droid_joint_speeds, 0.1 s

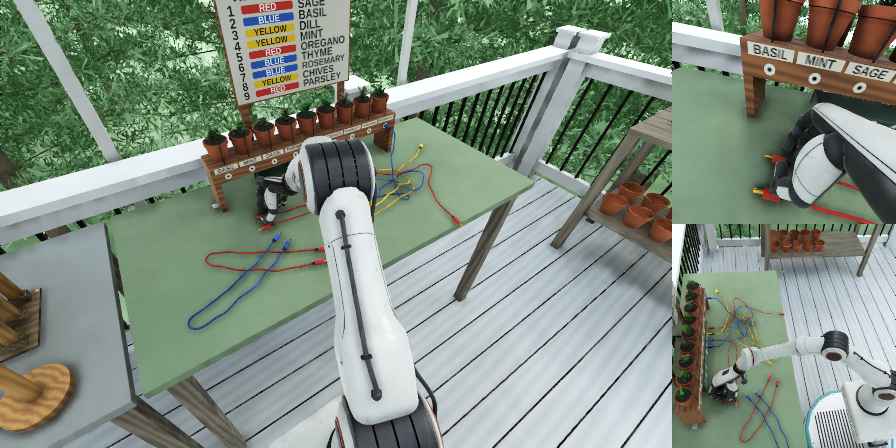R joints 19 46 82 50 35 -58, 804 -103 3, 5 41 -91, 99 -16 -2, 9, tips 25 44 154, 25 89 156, 9 61 105, -14 57 94, -30 55 84. Torso joints 471. Base. Head -33 44. Camera 11 111 721, 61 -39 -69, -54 -84 0

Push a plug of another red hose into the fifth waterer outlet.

[0.01, 0.01, 0.01, 0.04, 0.00, -0.04, 0.93, 0.000, 0.000, 0.000, 0.000, 0.000, 0.000, 0.000, 0.000, 0.000, 0.000, 0.000, 0.000, 0.000, 0.000, 0.000, 0.000, 0.000, 0.000, 0.00, 0.00, 0.00]
